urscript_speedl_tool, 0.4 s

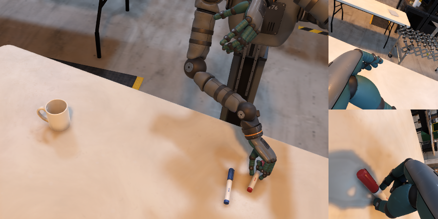R 363 1104 762, -23 88 -41, 87 0 -49, 8, tips 15 31 124, 15 64 125, 6 44 74, -10 40 66, -21 39 60. L 183 621 897, -83 56 -4, -8 -5 100, 96, tips 15 12 123, 21 -106 124, 4 -106 125, -13 -107 122, -28 -104 102. Camera 1120, 3 72 69, 100 -4 0

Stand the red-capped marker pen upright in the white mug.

speedl(in_tool([0.000, 0.000, 0.000, 0.00, 0.00, 0.00]), a=5) # right
rq_move(255) # right
set_thumb([0.000, 0.018, -0.005]) # right
set_index([0.002, -0.016, -0.004]) # right
set_middle([0.000, 0.000, -0.003]) # right
set_ring([0.000, 0.000, 0.000]) # right
set_little([0.000, 0.000, 0.000]) # right
speedl(in_tool([0.000, 0.000, 0.000, 0.00, 0.00, 0.00]), a=5) # left
rq_move(0) # left
set_thumb([0.000, 0.000, 0.000]) # left
set_index([0.000, 0.000, 0.000]) # left
set_middle([0.000, 0.000, 0.000]) # left
set_ring([0.000, 0.000, 0.000]) # left
set_little([0.000, 0.000, 0.000]) # left
